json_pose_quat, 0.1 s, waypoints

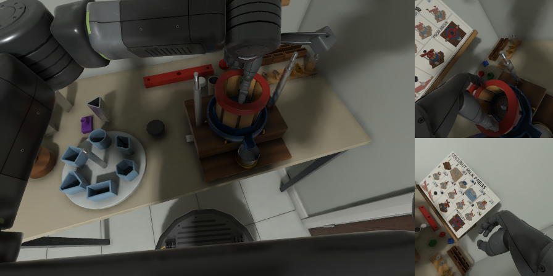R 589 -336 501, 21 15 -97, 79 56 26, 12, tips 14 33 124, 24 60 126, 6 61 125, -10 40 66, -21 39 60. L 433 -121 213, -2 1 -100, -97 24 3, 96, tips 15 9 124, 24 -103 125, 6 -102 125, -10 -40 66, -22 -39 59. Base. Head -4 57. Camera 100 -8 559, 47 -4 -88, -8 -100 0
{"right": {"position": [0.589, -0.336, 0.501], "rotation": [0.057, 0.455, 0.881, 0.117], "gripper": 0.012, "thumb": [0.014, 0.033, 0.124], "index": [0.024, 0.060, 0.126], "middle": [0.006, 0.061, 0.125], "ring": [-0.010, 0.040, 0.066], "little": [-0.021, 0.039, 0.060]}, "left": {"position": [0.433, -0.121, 0.213], "rotation": [0.007, 0.616, -0.788, -0.011], "gripper": 0.096, "thumb": [0.015, 0.009, 0.124], "index": [0.024, -0.103, 0.125], "middle": [0.006, -0.102, 0.125], "ring": [-0.010, -0.040, 0.066], "little": [-0.022, -0.039, 0.059]}, "base": [0.000, 0.000, 0.000], "head": [-0.076, 1.001]}

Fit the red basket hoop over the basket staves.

{"right": {"position": [0.590, -0.335, 0.502], "rotation": [0.059, 0.454, 0.881, 0.116], "thumb": [0.015, 0.033, 0.124], "index": [0.023, 0.060, 0.126]}, "left": {"position": [0.425, -0.118, 0.209], "rotation": [0.004, 0.616, -0.787, -0.005], "gripper": 0.095, "little": [-0.021, -0.039, 0.058]}, "base": [0.000, -0.001, 0.000]}
